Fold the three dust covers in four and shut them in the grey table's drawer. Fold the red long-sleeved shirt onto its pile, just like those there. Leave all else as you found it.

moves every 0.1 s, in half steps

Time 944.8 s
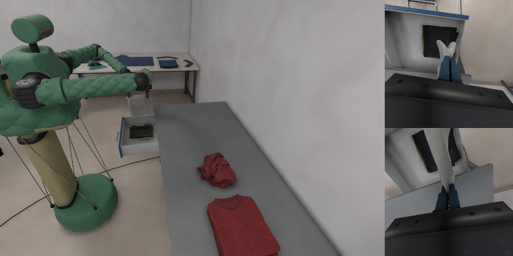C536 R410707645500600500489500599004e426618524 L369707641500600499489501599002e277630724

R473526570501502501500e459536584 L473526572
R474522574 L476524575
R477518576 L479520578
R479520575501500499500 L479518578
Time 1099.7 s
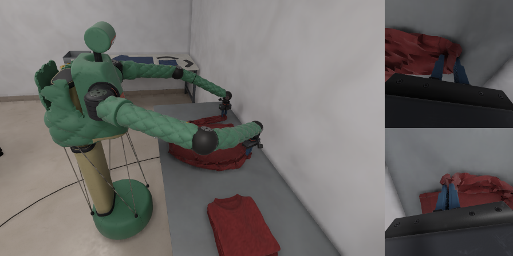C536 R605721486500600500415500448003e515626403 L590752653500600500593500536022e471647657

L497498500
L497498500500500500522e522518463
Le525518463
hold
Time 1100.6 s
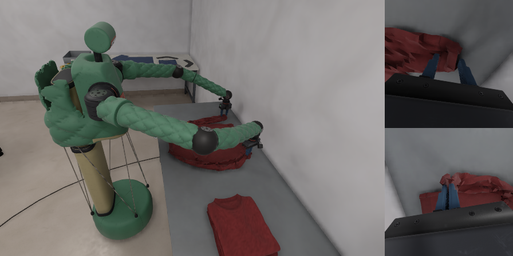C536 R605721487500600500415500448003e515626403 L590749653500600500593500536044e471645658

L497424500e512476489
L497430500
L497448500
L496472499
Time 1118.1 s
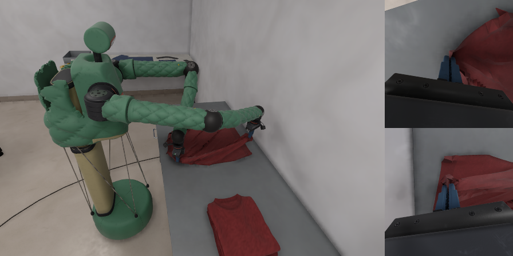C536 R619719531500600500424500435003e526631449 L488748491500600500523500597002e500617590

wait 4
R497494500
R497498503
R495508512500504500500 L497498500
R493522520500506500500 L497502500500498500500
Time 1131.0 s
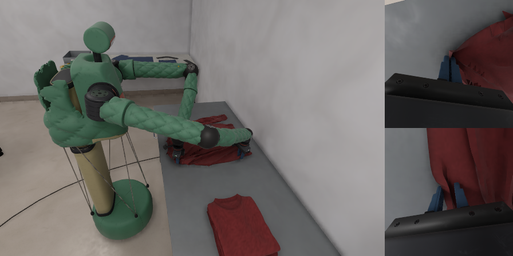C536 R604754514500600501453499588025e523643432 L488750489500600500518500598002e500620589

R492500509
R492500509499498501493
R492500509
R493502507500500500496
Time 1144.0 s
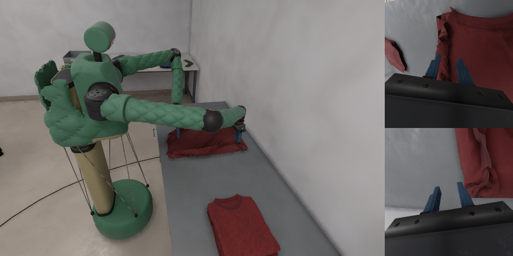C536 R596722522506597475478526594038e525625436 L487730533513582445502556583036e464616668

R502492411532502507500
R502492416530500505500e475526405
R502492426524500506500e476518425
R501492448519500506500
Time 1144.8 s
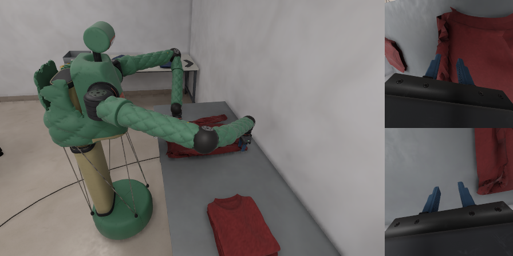C536 R597721501500600500478500598041e517629408 L487730533513582445502555583036e464616668

hold
hold
L494498500
hold
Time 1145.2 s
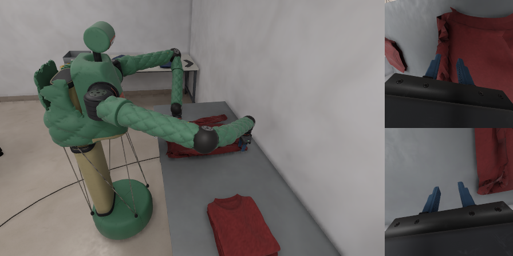C536 R597721500500600500478500598041e517628407 L487730533513582445502556583036e464616668

hold
hold
R503504511 L512502495506498503500e519496479
R511510523 L533506487513496504500e535496461
R521520540 L557510478519494506500e548504443
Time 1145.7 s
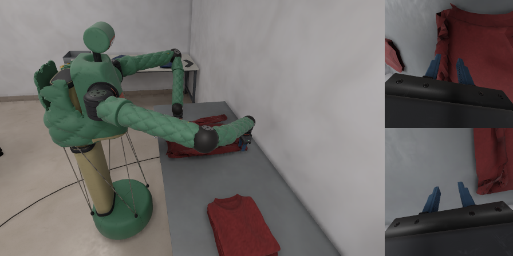C536 R598723503500600500478500598041e518630410 L490731532512585448500552585036e467617665

R528522549500500500497 L572510473523492507500e556502432
R532528558 L580512470526490510500e566490411
R532526558 L583510470527490508500e569472398
R530526554 L580508470527490508500e565474394
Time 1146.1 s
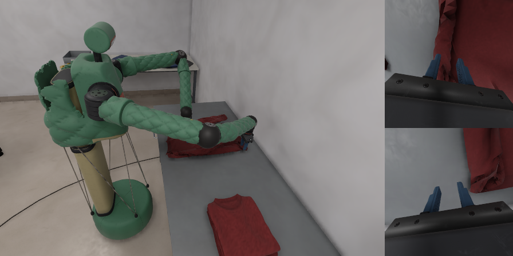C536 R605729513500600500478500598038e522634424 L507734526509593464492537593036e478614649

R531524555 L580510470527492508500e559486395
R530526554 L579510471527492508500e554494395
R530526559 L582510471529490507500e548504398
R530528556 L579508474526490507500e544514397
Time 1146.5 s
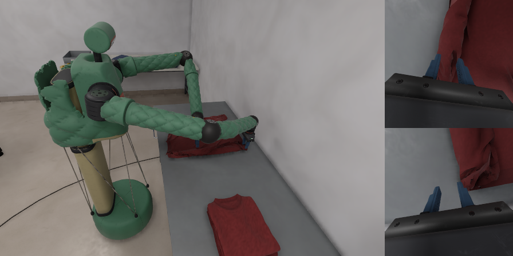C536 R612735524500600500478500598038e525639439 L524737520505599484484517597036e489610628

R530524556 L578508473526492507500
R522520544 L563506478522494506500
R515518532 L543508482516494503500
R507528517 L522524493
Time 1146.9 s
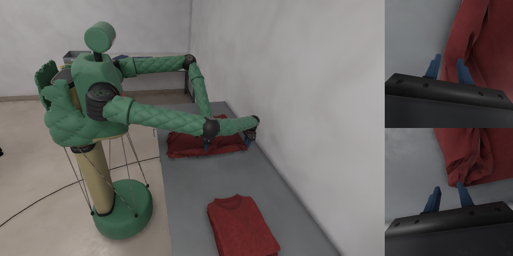C536 R618740533500600500478500598038e525645454 L537739515500600499479501598036e495612612

R499544507 L506544500503498500500e510550474
R496548502 L497550503e506550484
R499534501 L499536501e506544484
R497516500 L499518501
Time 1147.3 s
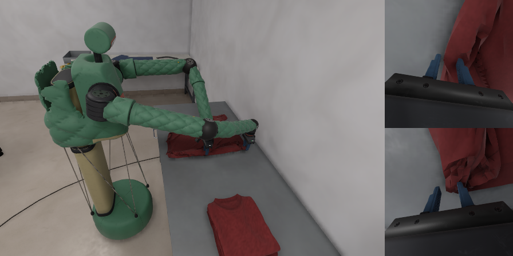C536 R618749534500600500478500598038e524650458 L539748515500600500478500597036e496618608

R496504502
hold
hold
hold
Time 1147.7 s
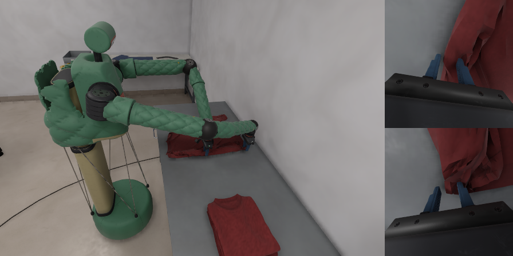C536 R618750534500600500478500598038e524651458 L538749515500600500478500598036e496618608

L499498501
L500498503
hold
L500496503
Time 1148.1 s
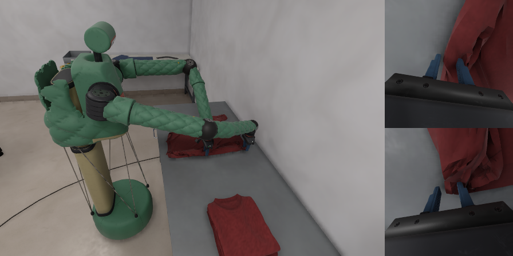C536 R618750534500600500478500598038e524651458 L539749515500600500478500598036e496618608

hold
hold
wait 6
R495496503500500500491 L496498504500500500493
R495496506500500500484 L495498509500500500485
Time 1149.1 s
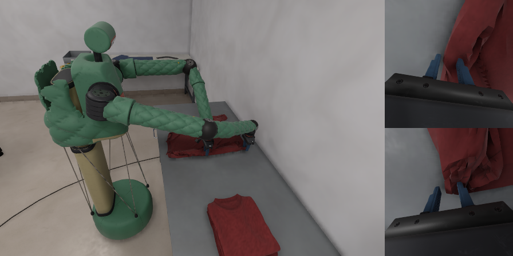C536 R618750534500600500478500598035e524651458 L539749515500600500478500598036e496618608

R493496510 L493498510
R495494512500500500493 L496496510499500499478
R495494509 L496496510
R496496507499500499494 L496496510500500500480
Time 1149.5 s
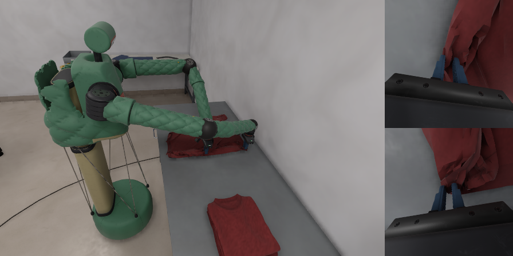C536 R618750536500600501478499598015e524651460 L539749517500600500478501598014e496618611

R495496509 L495498509
R495496509500500500495 L496498507500500500495
R495494506 L496498507
R496496504 L496496504
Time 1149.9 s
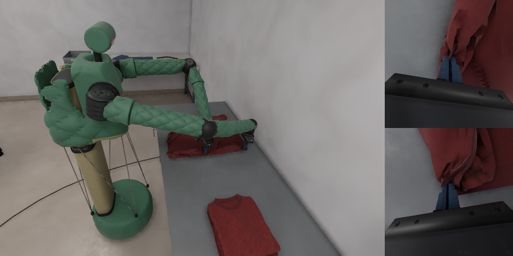C536 R617750538500600500478500598003e524651461 L538749519500600500478500598004e496618612

L496496504
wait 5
L497496500
hold
hold
hold
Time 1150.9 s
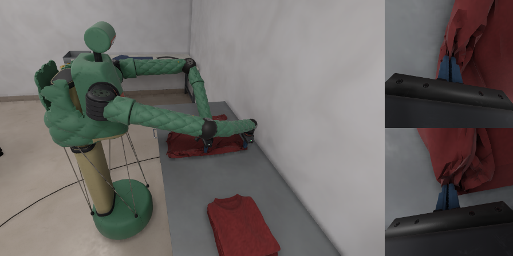C536 R617750538500600500478500598003e524652461 L538749519500600500478500598004e495618612

R497492503496500496500 L496494504496500499500
R497490506491500492500 L495490506490500496500
R499486510488500487500 L495484512481500494500
R498484511485500484500e500494548 L494482513474500493500e479522562
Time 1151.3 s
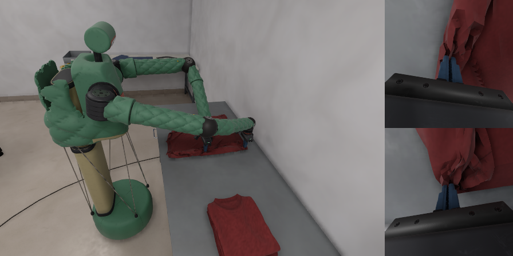C536 R618749539506600494478507597003e524650462 L538747520503600491478509597004e494618618

R498484511483500483500e500490551 L494482516473500494500e476526569
R501484511482500481500 L494482516471500493500e473530570
R502488510483500483500 L494484516471500493500
R501490511483500483500 L494488516471500493500
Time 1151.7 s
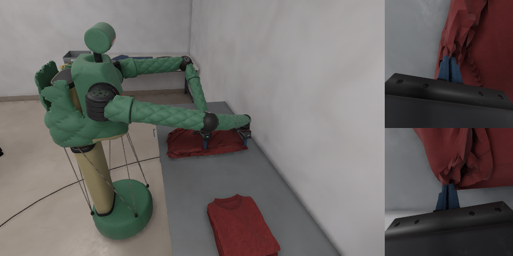C536 R618747541518597483480521596003e525644466 L537744523507596471479529593004e488620632

R501492511482500481500 L492494517473502494500
R501498511481500483500 L492498517473500494500
R501502511481500483500 L491502519471500493500
R498502514483500483500 L493504520471500493500
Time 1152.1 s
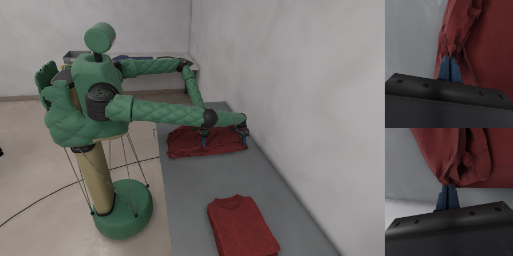C536 R619747544530591470483535592002e525643473 L536744527511588454481547586004e480628647

R498504511482500481500 L491506522471500493500e454568561
R499506513482500481500 L491506519471500493500
R501506511483500483500 L491506519471500493500
R499506510483500483500 L491508519473500494500
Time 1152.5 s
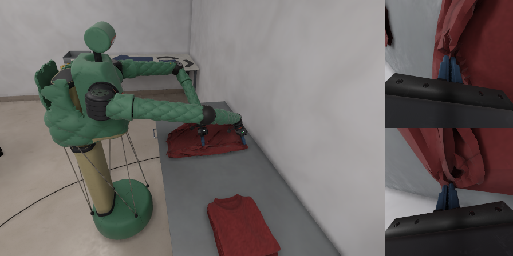C536 R620749547541582460489548587002e523644481 L535746532514577437483564575004e471640659

R499504507486500485500 L494504516478500494500
R498502509489500488500 L493504510483500495500
L496500504
hold
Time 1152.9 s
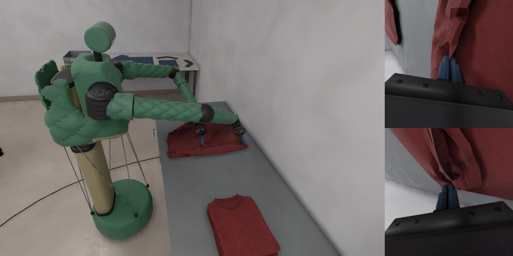C536 R620750548546576455492554584002e522645487 L534747535516569430485572568004e462651666

hold
L497498495
hold
hold
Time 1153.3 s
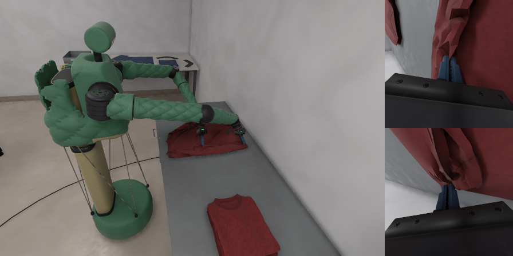C536 R620750548546577455492554584002e522645487 L534747534516570430485572568004e462651666

L497498497
L497498495
hold
hold
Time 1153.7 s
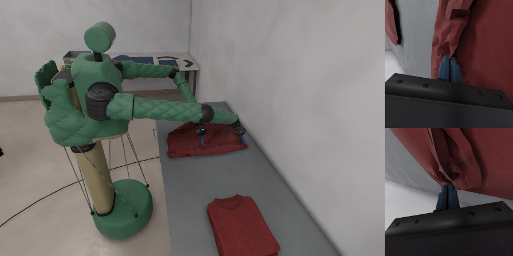C536 R620750548546577455492554584002e522645487 L534747534516570430485572568004e462651666

L498496496
hold
L497498500
R497498500 L495500506499500499500
R497498503 L494502513
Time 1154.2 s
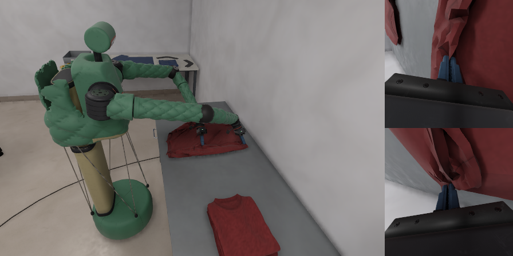C536 R620750548546577455492554584002e522645487 L534747535516569430485572568004e462651667

R498496509 L494504522496500499500e475538513
R499494510 L494504524496500499500
R499496510 L493504526496500499500
R497498506 L493504523496500499500
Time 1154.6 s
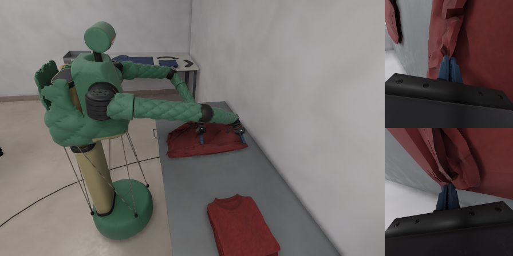C536 R620750551546577455492554584002e521646489 L533749541516567428485574566003e456655671

R497496506 L495502517
L496500510
L497498503499500499500
hold
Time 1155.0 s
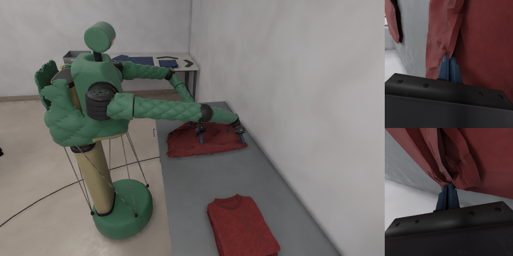C536 R620750552546577455492554584002e521647490 L532750543516566426486575564003e453658673

hold
hold
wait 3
R497496497500500500510 L498498496500500500510
R497496497500500500508 L498498496500500500506
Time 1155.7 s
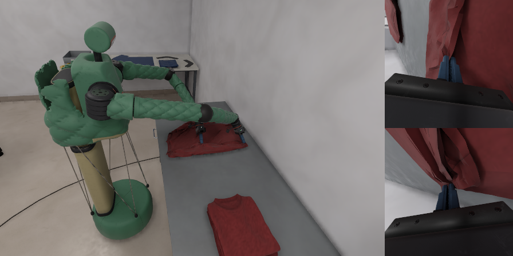C536 R620750552546577455492554584008e521647490 L533750543517566426486575564003e452659673

hold
hold
hold
L497496497
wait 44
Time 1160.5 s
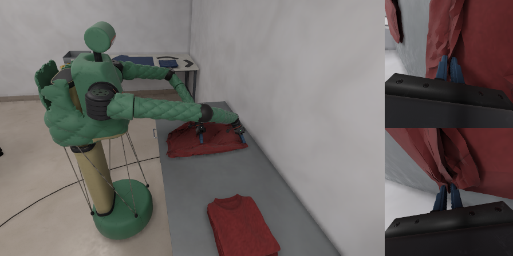C536 R620750552546577455492554584010e521647491 L532750543516565426486576564009e452659673

R497496497500500500510 L497498497503500500511
hold
L500496497500500500500
hold
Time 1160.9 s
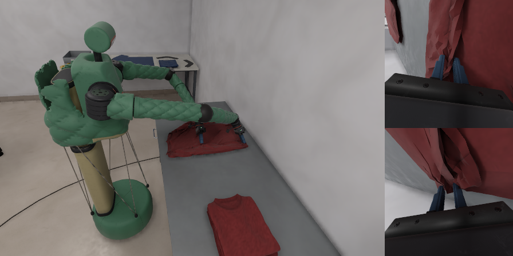C536 R620750552546576455492554584020e521647491 L533750543516566426486575564020e453658673

R494492500 L497494503
R486480509 L492484515
R475462516501500501500e497494519 L489470533501500499503
R459444522504498504500e503472505 L489456554504502498500e474478533
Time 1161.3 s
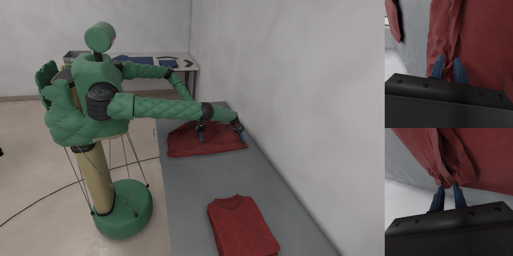C536 R617745554546577455492554584020e521644490 L531746548517566427486575564023e450657676

R447440517509498511504e509464484 L493450571510506498504e472466534
R438442506515496519500e513464455 L499450579520512496500
R434450492521494527507e515472433 L505456582528518493504
R430452488524494530500 L509456583532520491500
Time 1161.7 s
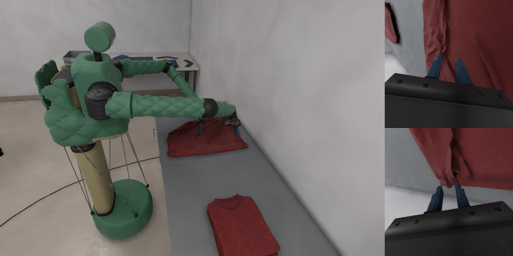C536 R604734556536587466482542589027e525631477 L532737565513575435496566575031e445645683

R430454488524494530500 L509460583531520493504
R426454490526494531500 L509458586531520493500
R423456493524494530503e503498430 L508458587531522493504e495456509
R416466495524492527500e501504436 L510460584531522493500e503452503
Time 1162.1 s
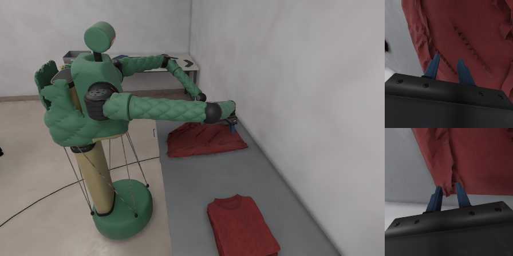C536 R589726555519597483471522593030e527626459 L534729583510587451511548587039e441634687

R409474497524490527500e498510436 L518462585531522493500
R404486497524488524500 L526472576527524494500
R399494499524488521500 L537482570521528495503
R395502500524486521500e493538442 L545494564518532495500
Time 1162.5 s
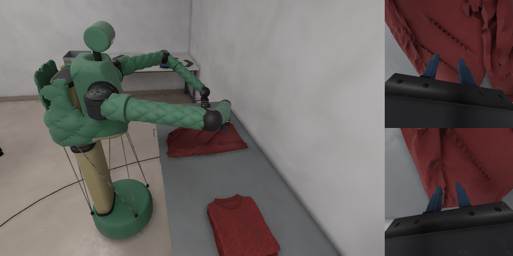C536 R570724555504600500462501592030e526627443 L540724599506593464529533590042e441626688

R395500500524486521500e491536447 L550496561515534495500
R394498502525488520500e490536448 L553498561514534496500
R392496500525488520500 L554498562515534495500
R391498499525486520500 L551502559515534495500
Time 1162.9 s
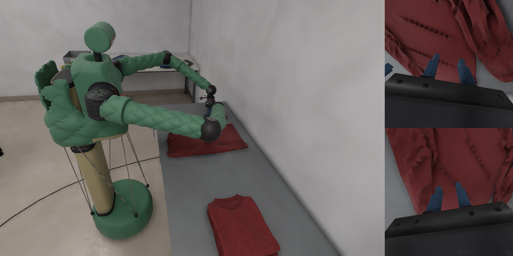C536 R548724555490598517454481587030e524632430 L551725611502596473551523583042e445626685

R392498500524486521500 L551500559515534495503e545504465
R393502503524486521500 L553500561517534496500
R396506509524488519500e486554471 L554498559517534496500
R399516511527490518500e483564471 L554502559514532496500
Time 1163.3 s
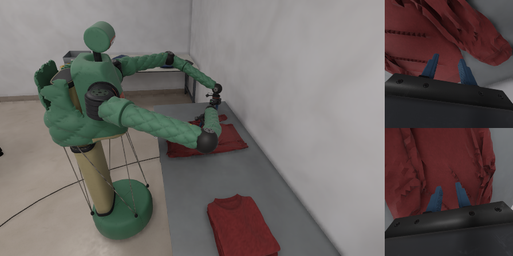C536 R527725557476592531451461578030e520640420 L562725624498599483571513569045e452626680

R402520517528492517500e482568476 L554498559514532496500
R402526520529494518500e479574481 L554498562515534495500
R402528522529494518500 L553498561515534495500
R405528522528492517500 L553498561515534495503
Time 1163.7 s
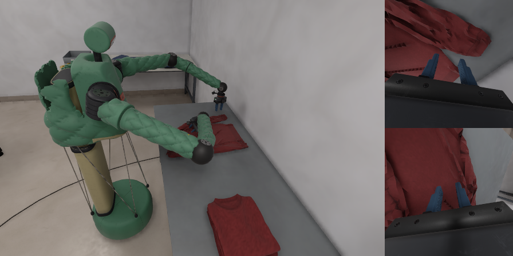C536 R508731562463580547453441565030e516653414 L574726637498600492585506552045e458627675

R408526519526492516500 L551498557515532495500
R424522516523494513500 L544498547512526495500e543518455
R447514511518498510500 L529498531508518497500e539512460
R472506504 L514496515505510497500e525514472
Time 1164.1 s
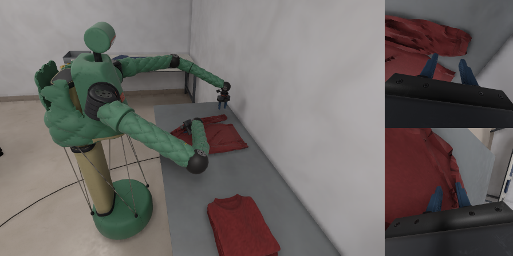C536 R494735565455570556456428555030e511666412 L582726646499600499593501537048e463628669

Le519516479
hold
L499496499
hold
hold
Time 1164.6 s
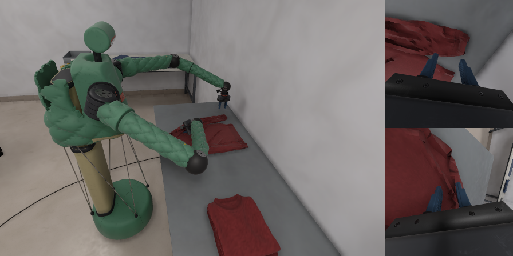C536 R494735565455570556457428555030e511667412 L582726646500600500593500536048e463628669

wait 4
R497498497 L499494499
hold
hold
R500498497
hold
R496500499 L501500499
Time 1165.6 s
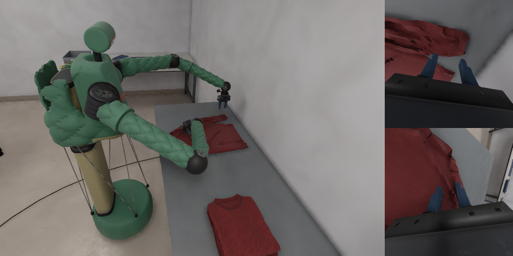C536 R494735565455570556457428555030e511667411 L582726646500600500593500536048e463628669

R489504501501500501500 L508512500500498500500
R482510502501500501497 L517528499500498500497
R476518503503500503500 L528546498500496500500
R469524505504500504500 L535558499
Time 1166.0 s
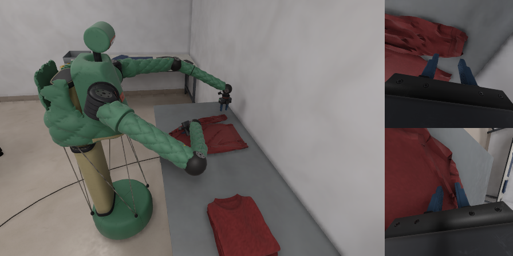C536 R490738566454568557458427553027e510670412 L587733646500600500592500538045e467633665

R466528505504500504500e491532510 L538564499500496500500e558566417
R465526506506500503500e492528512 L537560501501496499500
R466524508506500503500 L530546500501496499500
R467526510503500503497 L520536499
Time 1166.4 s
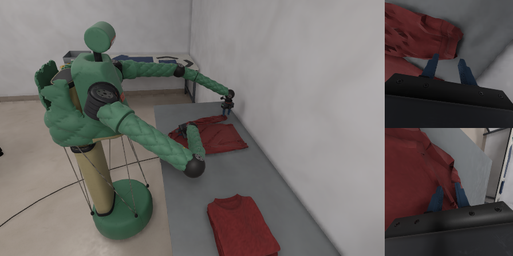C536 R484744567452565559460424551027e508674413 L594745647500600499591501540045e474642654

R468524517 L507538498501498499500
R473522521 L500542500
R481518518 L496536502
R487512512 L497522500
